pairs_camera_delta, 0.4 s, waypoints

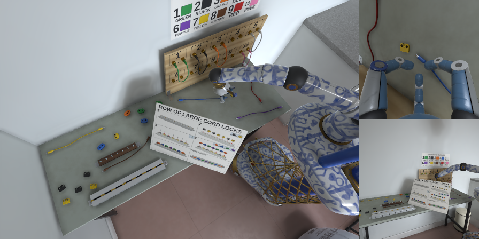R 271 -150 1142, 37 25 89, -87 42 24, 25, tips 0 -21 133, 18 10 132, -18 10 133. Base. Camera 1016, 4 -41 -91

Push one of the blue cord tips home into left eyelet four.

position x=+10 y=+10 z=+34 rotation rx=+2.2 ry=+7.5 rz=-1.6 grip=-1 thumb thumb_x=+0 thumb_y=+0 thumb_z=+0 index index_x=+0 index_y=+0 index_z=+0 middle middle_x=+0 middle_y=+0 middle_z=-1 | base forward=+0 left=+0 turn_left=+0.0
